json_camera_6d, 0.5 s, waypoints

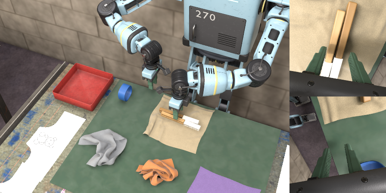R 38 -59 1676, 5 65 75, -46 69 -57, 29. L 150 71 1597, 4 65 76, 45 -69 57, 46. Base. Camera 2158, -3 -66 -75
{"right": {"position": [0.038, -0.059, 1.676], "rotation": [0.889, 0.318, -0.330, -0.456, 0.686, -0.567], "gripper": 0.029}, "left": {"position": [0.150, 0.071, 1.597], "rotation": [-0.894, -0.315, 0.317, 0.445, -0.690, 0.570], "gripper": 0.046}, "base": [0.000, 0.000, 0.000]}

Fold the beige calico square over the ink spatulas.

{"right": {"position": [0.078, -0.038, 1.674], "rotation": [0.889, 0.319, -0.330, -0.456, 0.686, -0.567], "gripper": 0.029}, "left": {"position": [0.222, 0.051, 1.599], "rotation": [-0.894, -0.315, 0.317, 0.445, -0.690, 0.570], "gripper": 0.035}, "base": [0.000, 0.000, 0.000]}
